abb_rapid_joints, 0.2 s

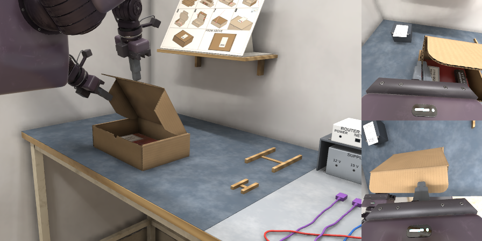R joints 126 21 -111 120 -61 8 17, 428 -3 1074, 28 14 -95, -10 -98 -17, 0. L joints 94 69 -135 138 11 -60 -86, 463 184 977, 82 -6 -57, -6 -100 2, 2. Torso joints 771. Base. Camera -328 -828 1239, 73 63 -26, 65 -76 2
T_ROB_R: MoveAbsJ [126.1,20.7,-111.2,119.9,-60.8,7.9,17.0], vmax, fine, tool0;
T_ROB_R: g_MoveTo 0.0;
T_ROB_L: MoveAbsJ [93.7,68.6,-135.2,137.7,10.9,-60.5,-85.7], vmax, fine, tool0;
T_ROB_L: g_MoveTo 2.0;
Set_torso [770.7];
Set_base [0.0,0.0,0.0];

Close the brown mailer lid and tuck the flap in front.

T_ROB_R: MoveAbsJ [123.8,20.0,-113.8,120.0,-58.1,6.4,16.8], vmax, fine, tool0;
T_ROB_R: g_MoveTo 0.4;
T_ROB_L: MoveAbsJ [93.6,68.8,-134.9,137.8,10.3,-60.5,-85.1], vmax, fine, tool0;
T_ROB_L: g_MoveTo 0.0;
Set_torso [771.7];
Set_base [0.0,0.2,0.0];
